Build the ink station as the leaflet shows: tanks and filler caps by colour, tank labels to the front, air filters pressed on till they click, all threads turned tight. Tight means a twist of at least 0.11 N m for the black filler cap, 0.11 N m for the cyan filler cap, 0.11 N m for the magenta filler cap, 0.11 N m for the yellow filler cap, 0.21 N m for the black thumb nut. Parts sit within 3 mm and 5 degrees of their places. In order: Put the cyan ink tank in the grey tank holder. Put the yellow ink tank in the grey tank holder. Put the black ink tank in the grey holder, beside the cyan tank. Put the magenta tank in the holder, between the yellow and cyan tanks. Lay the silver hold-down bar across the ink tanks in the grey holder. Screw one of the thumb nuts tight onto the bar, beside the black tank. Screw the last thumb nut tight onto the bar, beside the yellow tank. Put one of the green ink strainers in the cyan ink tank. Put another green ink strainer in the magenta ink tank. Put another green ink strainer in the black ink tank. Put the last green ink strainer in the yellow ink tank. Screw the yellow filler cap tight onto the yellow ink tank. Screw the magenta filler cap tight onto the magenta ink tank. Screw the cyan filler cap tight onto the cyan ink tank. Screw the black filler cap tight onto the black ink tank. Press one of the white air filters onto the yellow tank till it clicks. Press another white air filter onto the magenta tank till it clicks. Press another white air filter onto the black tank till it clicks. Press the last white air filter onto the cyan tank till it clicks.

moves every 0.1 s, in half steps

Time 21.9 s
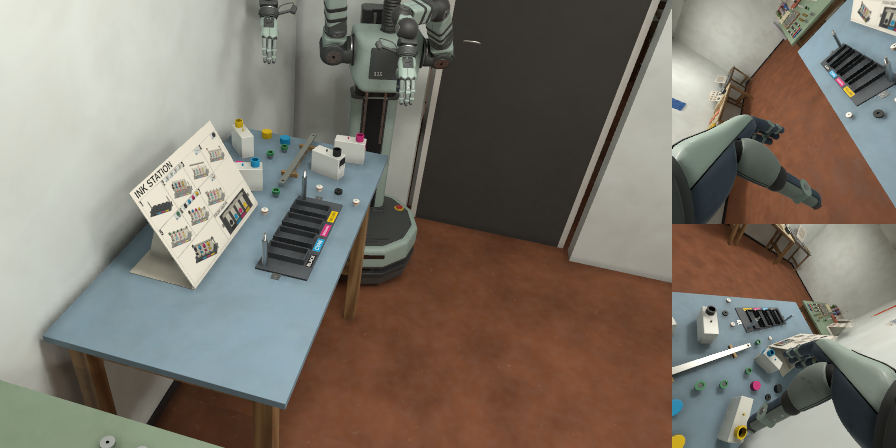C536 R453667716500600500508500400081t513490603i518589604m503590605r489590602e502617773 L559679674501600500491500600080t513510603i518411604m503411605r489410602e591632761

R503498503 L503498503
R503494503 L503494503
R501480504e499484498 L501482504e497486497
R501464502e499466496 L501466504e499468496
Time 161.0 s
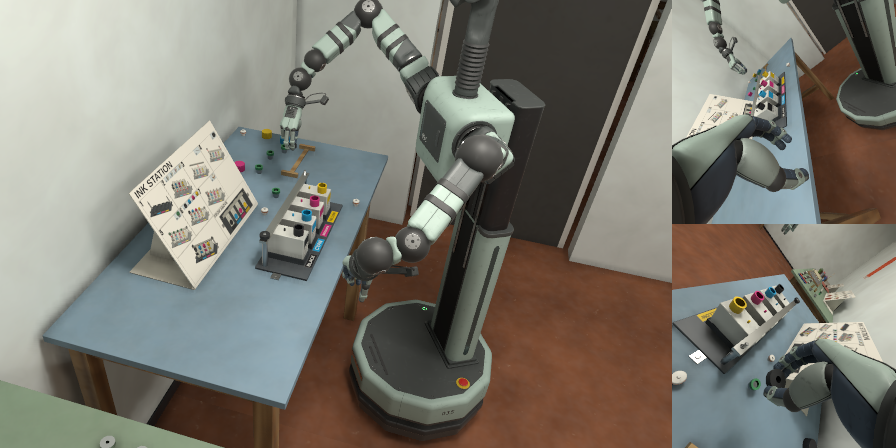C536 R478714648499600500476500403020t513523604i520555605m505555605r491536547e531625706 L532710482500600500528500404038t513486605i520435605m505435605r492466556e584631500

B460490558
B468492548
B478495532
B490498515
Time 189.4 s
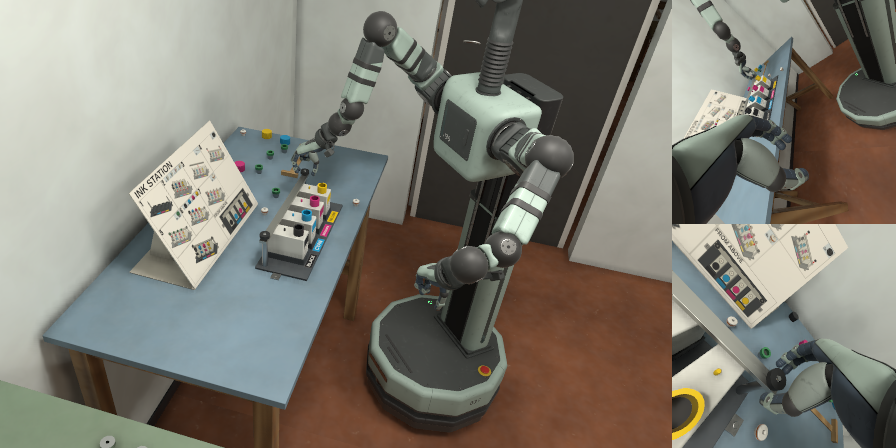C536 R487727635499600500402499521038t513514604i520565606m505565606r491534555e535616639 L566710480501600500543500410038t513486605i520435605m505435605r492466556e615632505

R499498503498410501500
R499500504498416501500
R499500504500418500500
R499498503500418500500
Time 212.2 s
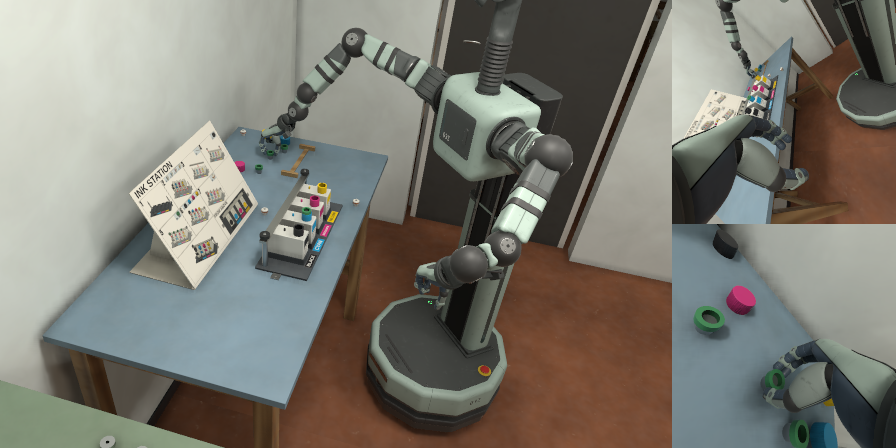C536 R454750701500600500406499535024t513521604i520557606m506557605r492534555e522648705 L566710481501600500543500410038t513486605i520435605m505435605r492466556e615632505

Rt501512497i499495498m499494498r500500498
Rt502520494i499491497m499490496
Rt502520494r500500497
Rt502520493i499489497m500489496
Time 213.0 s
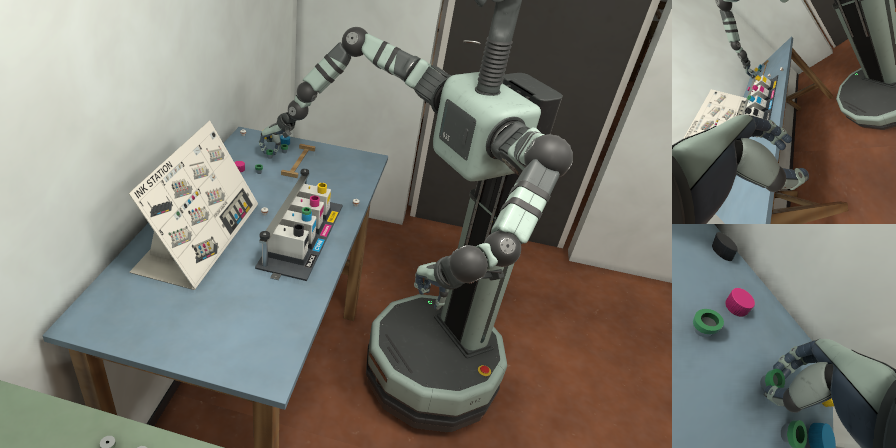C536 R454748701499600500406499535020t513523604i520556605m505555605r492534550e523648705 L565710481501600500543500410038t513486605i520435605m505435605r492466556e615632505

R504456499t500512497i499494499r500501498
R507436495t500510498i499495499m500494498r500501498e519466512
R513420478t500508498i499496499m500495498e522456507
R519412459t500507498m501496498r500501498e522446496
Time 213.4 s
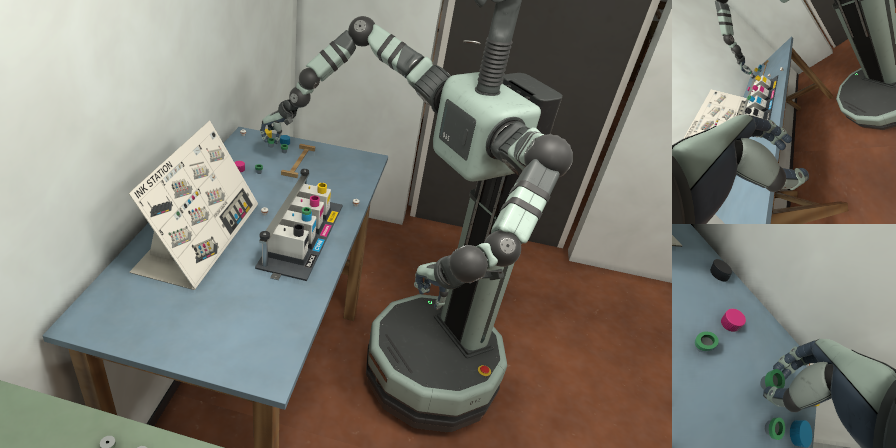C536 R455734697499600500406500535021t513522604i520555605m505555605r492535548e527640707 L566710481501600500543500410038t513486605i520435605m505435605r492466556e615632505

R526412442t500506499i500497500m501497499r500501499e518444485
R532420429e512446474
R535432421t500510498i500496499m500495499e506450464
R537442416t500509498e501454455
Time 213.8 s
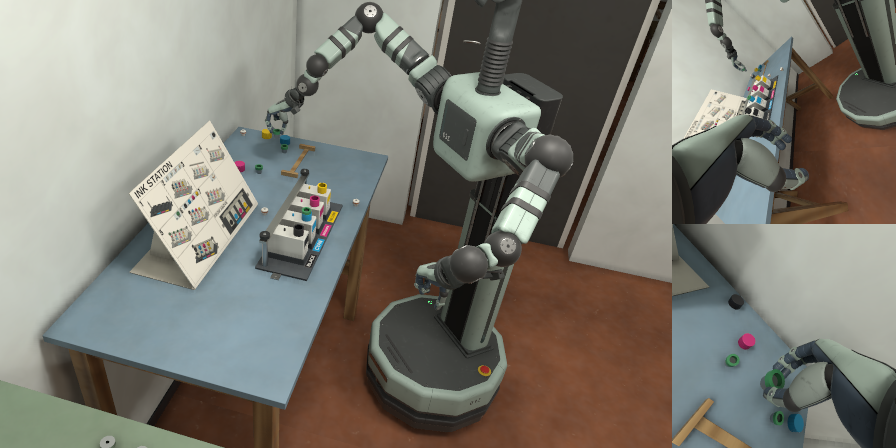C536 R462718681499600500406499535021t513522605i520555606m506555605r492536547e531628703 L566710481501600500543500410038t513486605i520435605m505435605r492466556e615632505

R541458408t500507499i499497499m499496499e494460443
R544474405t500505499i499498500m499497499e488468432
R543488403i499499500r500500501e483474423
R543496401t500504499m500498499r500500502e482480415
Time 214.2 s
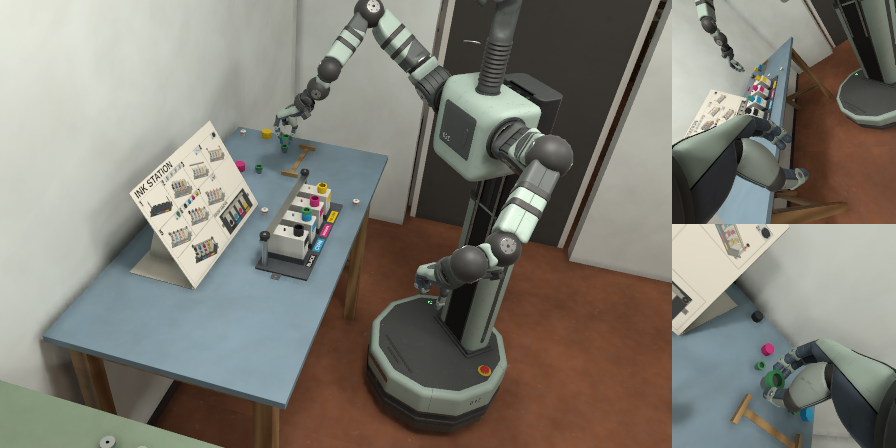C536 R471712659499600500406499535022t512521605i520556606m505555606r492536548e529620689 L566710480501600500543500410038t513486605i520435605m505435605r492466556e615632505

R545500401t500503499i500499499r500499503e484486410
R545500401t499502499r500499503e488490409
R543498401t500504499e494492407
R543498401499502498500t500508498i500497499m500496498e499496404
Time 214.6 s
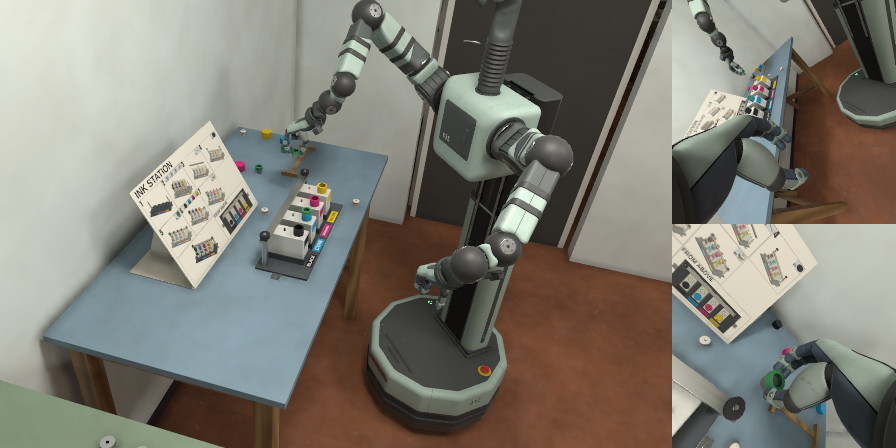C536 R480712636499600500406499535022t512521604i520556605m505555605r492535551e527617670 L566710480501600500543500410038t513486605i520435605m505435605r492466556e615632505

R543498401t501513497i499495499m500494498r500500499e504500405
R543500401t501517495i499493498m500492497r500501498e509504407
R543500403t501518495i499492498e514508410
R544500405t501517495m500491497r500501498e519512412
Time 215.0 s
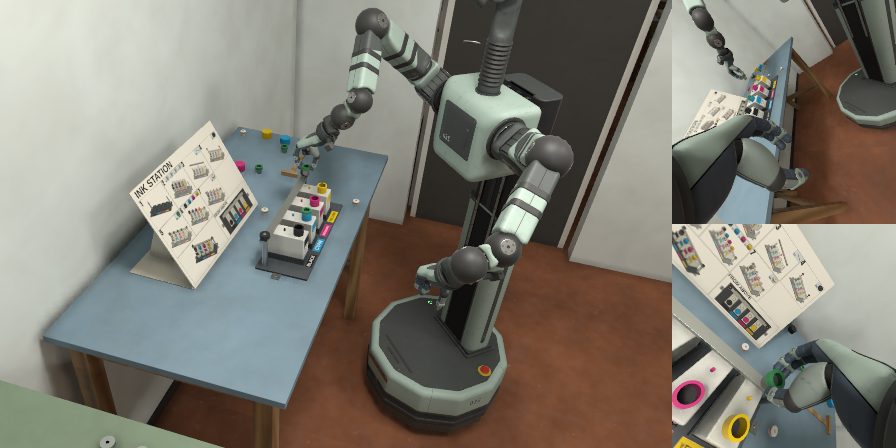C536 R489712614500600499407500536020t512523604i520555605m505555605r492536549e530617649 L566711480501600500543500410038t513486605i520435605m505435605r492466556e615632505

R539512413t501516496r500501498e517520417
R533522426t501515496i499493498m500492497e512528428
R522524449t501513496i499494498
R513520472t501511497i499495499m500493497
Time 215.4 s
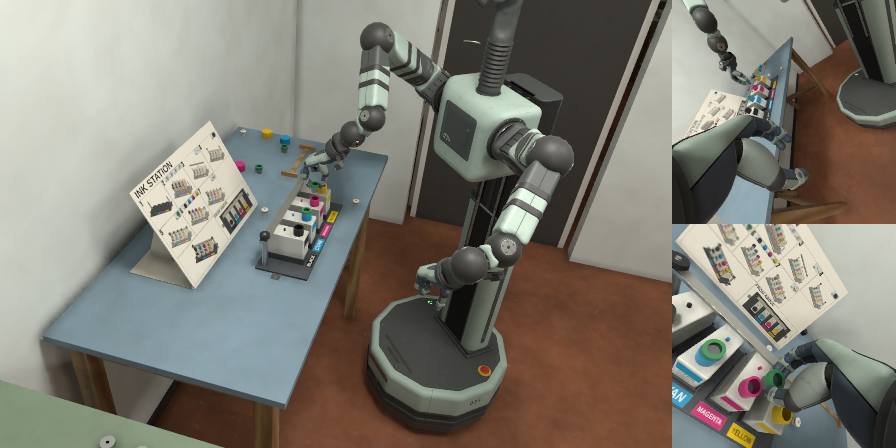C536 R495716600500600499407500536020t512522604i520555605m506555605r492536547e533621634 L566711480501600500543500410038t513486605i520435605m505435605r492466556e615632505

R507510489t501510498i499496499m500494498
Rt501509498m499495498
hold
R501500504i499497499
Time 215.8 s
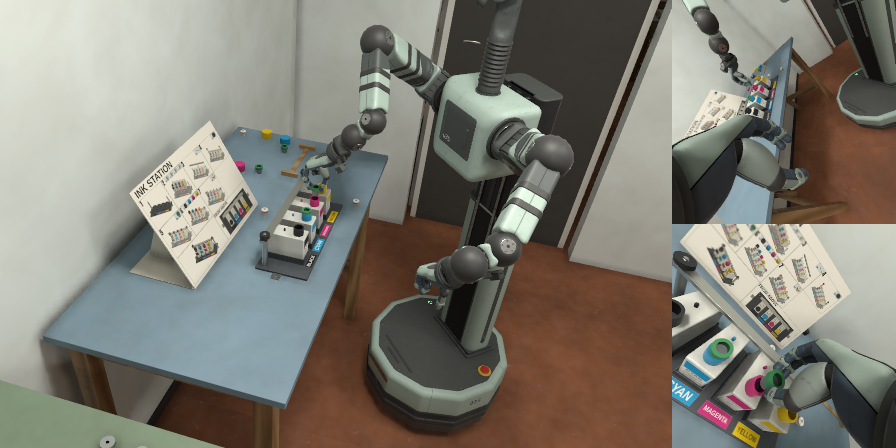C536 R496717598500600499407500536021t512522604i520555605m505555605r492536547e533623632 L566710480501600500543500410038t513486605i520435605m505435605r492466556e615631505

Rt500509498
R501502504
R501506504t500510497i500496499
R501514504501500502500t501511497
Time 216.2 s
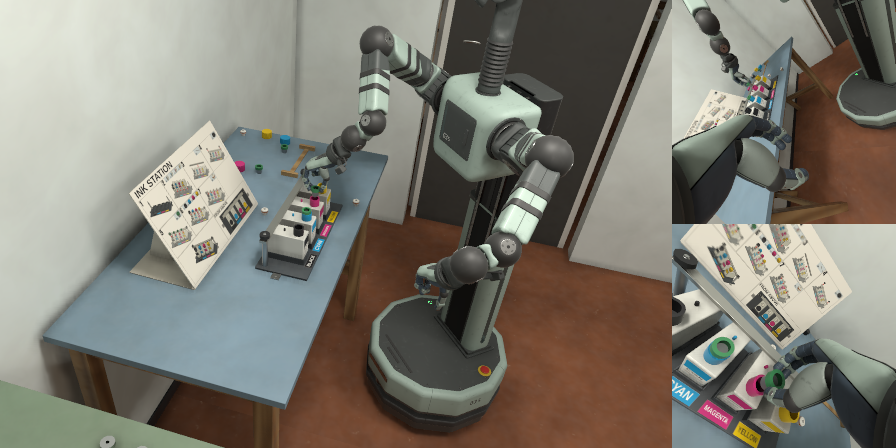C536 R496719598499600499407500536021t512522604i520555605m505555605r492536547e533623632 L566710480501600500543500410038t513486605i520435605m505435605r492466556e615632505

R501520504i499495499m500494498
R501522504t501512497
R501520504t501513497i499494499m500493498
R501516504
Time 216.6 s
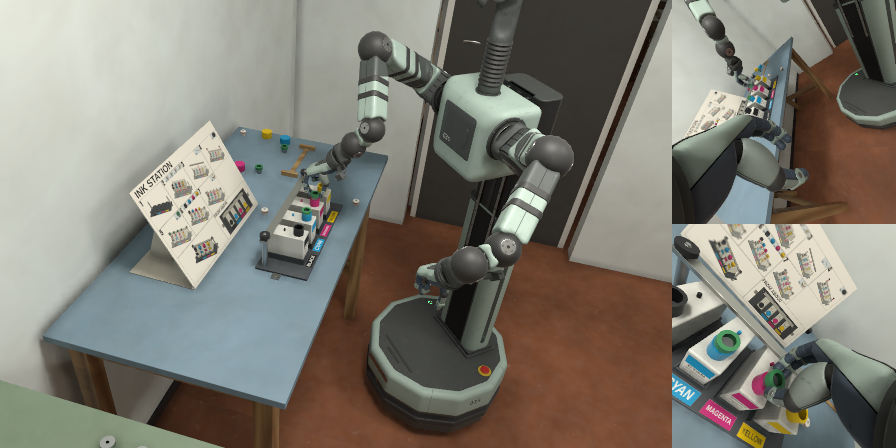C536 R496723598499600500407499536020t513522604i520556605m505555605r492536547e532626630 L566710480501600500543500410038t513486605i520435605m505435605r492466556e615632505

R501510502
R501506502t500511497
Rt500509498i499496499m500494498
Rt500507498i499497499m500495498
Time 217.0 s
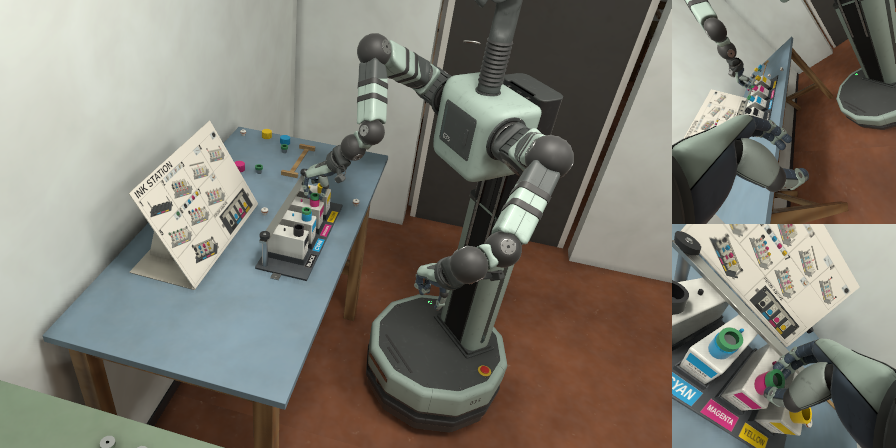C536 R496725598499600500407499536021t512522604i520555605m505555605r492536547e532627629 L566710480501600500543500410038t513486605i520435605m505435605r492466556e615631505

R501500504t500506499m501496498
Rt500506499i500498499
Rr500499501
Rt500510498i500497500
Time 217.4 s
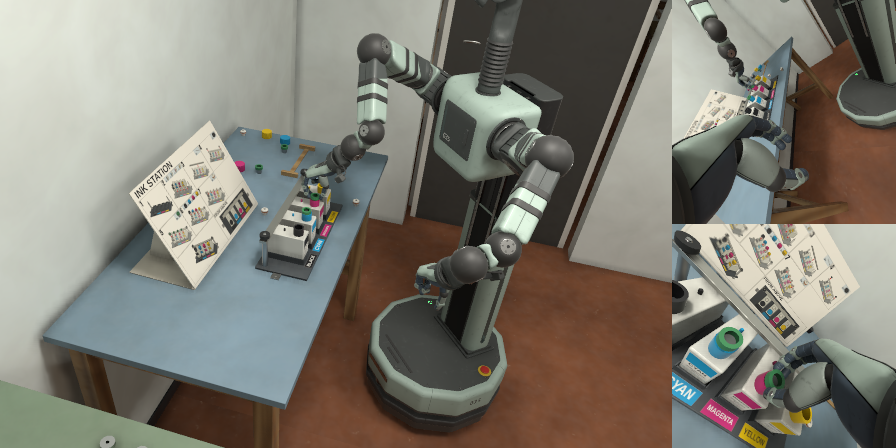C536 R496725598499600500407499536021t512521605i520555605m506555605r492536547e532627629 L566710480501600500543500410038t513486605i520435605m505435605r492466556e615631505

Rt500511497i499496499m499495498r499500500
Rt500511497r500501499
R499500504t500510498
Rt501509498
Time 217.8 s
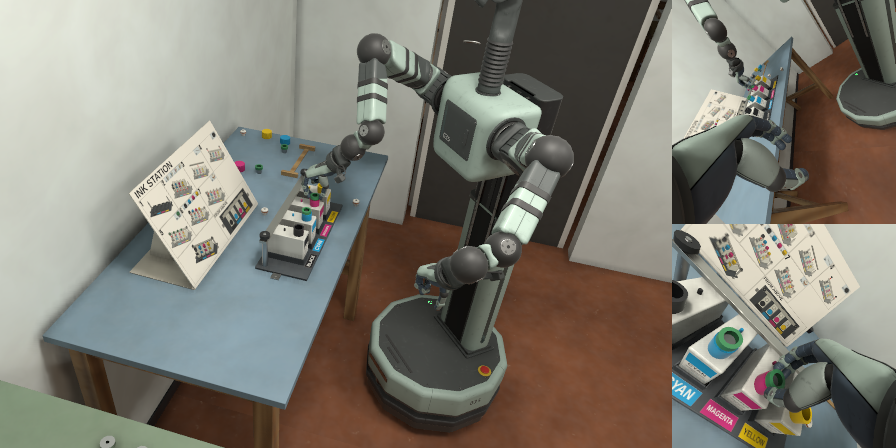C536 R496725598499600500407499536021t512522604i520555605m505555605r491537547e531628629 L566710480501600500543500410038t513486605i520435605m505435605r492466556e615631505

Rt501510497m500494498
hold
hold
Rt500505499i500498500m500497499
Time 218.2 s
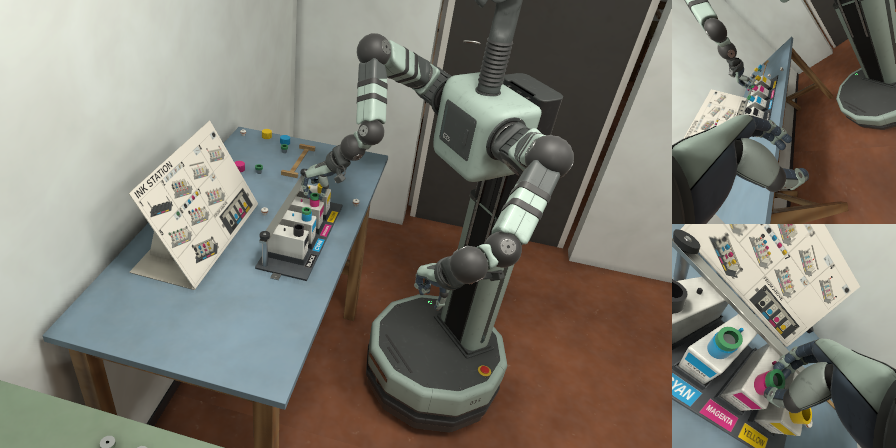C536 R496725598499600500407499536021t512522604i520555605m505555605r492537547e531628629 L566710480501600500543500410038t513486605i520435605m505435605r492466556e615631505

R501500502t500500501i500499500m499500500
Rt500499500i500501500m500501500
hold
R501500504t500499500i500502500m500501500
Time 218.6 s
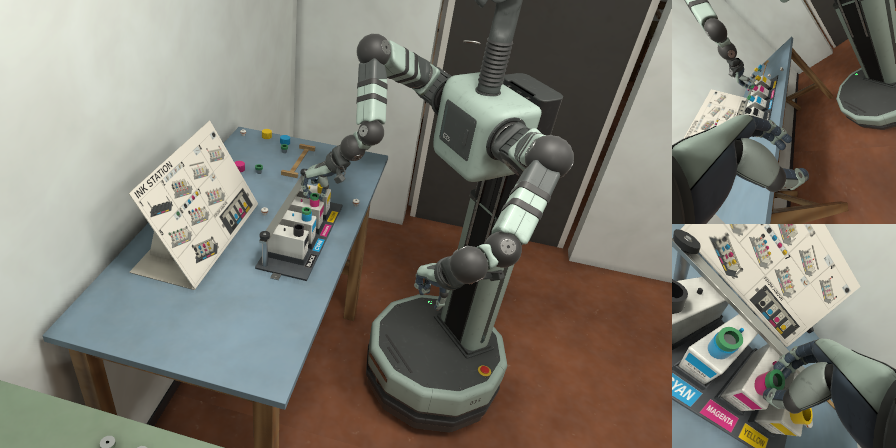C536 R496725598499600500407499536024t512520604i520557605m505556605r492537547e531628629 L566710480501600500543500410038t513486605i520435605m505435605r492466556e615631505

Rt500499500m500501500
Rt500495500i500505500m500506500
R501496504i500505500r500499504
R499486504500498500500
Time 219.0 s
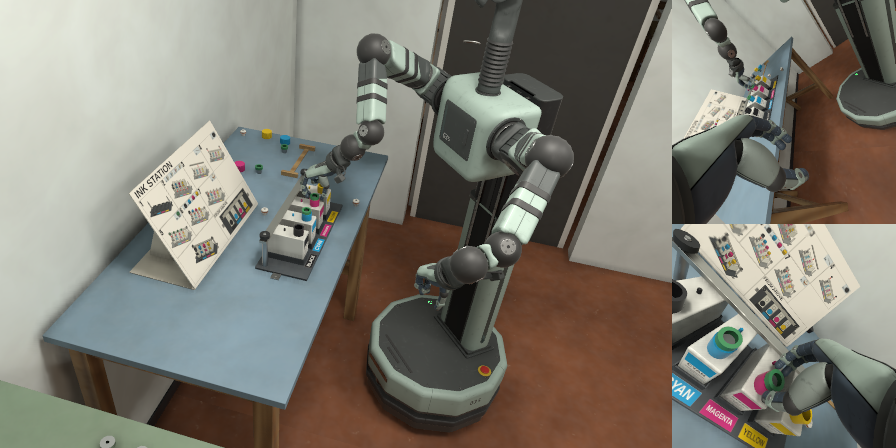C536 R496725599499600500407499536033t512516604i520561605m505562605r492536549e531628629 L566710480501600500543500410038t513486605i520435605m505435605r492466556e615631505

R494474513t501500500i500501500r500499504
R485456529500494500500t501497500i500504500m500504500r500499504
R472448551500490500500t501496500i500504500r500499504
R458452571500488500500i500504500
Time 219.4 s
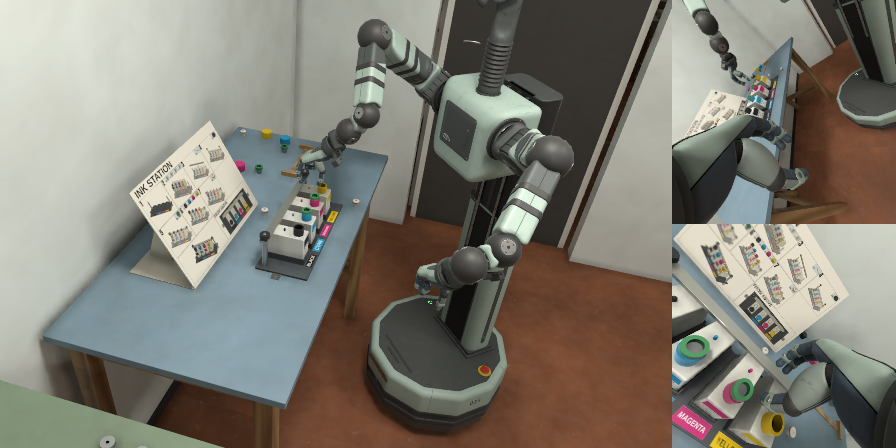C536 R491716606499600500405499530039t513513604i520565605m505565605r492535554e531621638 L566710480501600500543500410038t513486605i520435605m505435605r492466556e615631505

R449466582500484500500t500498500r500499502
R444482591500482500500
R443494593500482500500e478500604
R442498591500482500500e481510605
